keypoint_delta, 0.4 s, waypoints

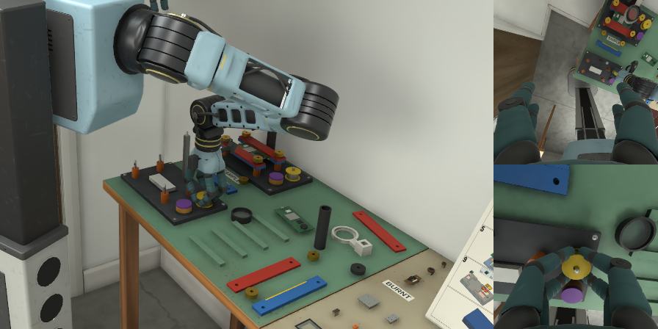R -41 729 1261, 0 100 0, 72 0 -70, 4, tips 19 -9 129, 19 11 130, -19 12 129, -19 -10 129. L -231 321 1450, 0 100 0, 86 0 -50, 112, tips 19 66 131, 19 -66 131, -19 -66 131, -19 66 131. Base. Camera 759, 4 45 89, 100 -8 0

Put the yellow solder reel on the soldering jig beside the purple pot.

R500503500503500497497500503t500502500i500496499m500496499r500504499 L500500500 B500500500
